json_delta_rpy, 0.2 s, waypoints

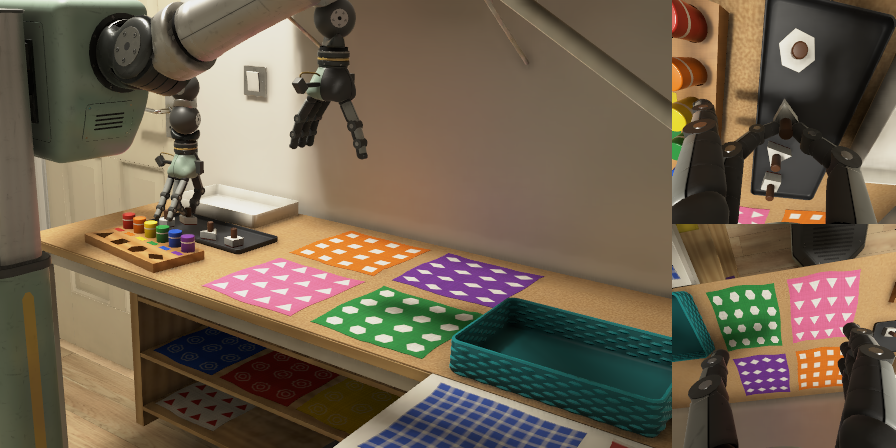R 380 -363 1111, 0 1 -100, 1 100 1, 126, tips 0 -75 145, 23 74 147, 0 74 147, -23 74 147. L 511 219 847, 0 0 -100, 99 13 0, 11, tips 0 17 144, 23 -85 143, 0 -11 146, -23 -88 140. Base. Camera -724 -1275 1373, 75 60 -28, 64 -77 3

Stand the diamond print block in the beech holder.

{"right": {"position": {"x": -0.9, "y": 0.3, "z": 0.4}, "rotation": {"roll": -0.4, "pitch": -0.2, "yaw": 0.4}}, "left": {"position": {"x": -7.7, "y": -6.4, "z": 30.0}, "rotation": {"roll": 0.0, "pitch": 0.1, "yaw": 0.0}, "grip": 0.00, "thumb": {"thumb_x": 0.0, "thumb_y": -6.1, "thumb_z": -1.9}, "index": {"index_x": 0.0, "index_y": -4.5, "index_z": -3.2}, "middle": {"middle_x": 0.0, "middle_y": 10.9, "middle_z": -4.6}, "ring": {"ring_x": 0.0, "ring_y": 3.4, "ring_z": 1.4}}}
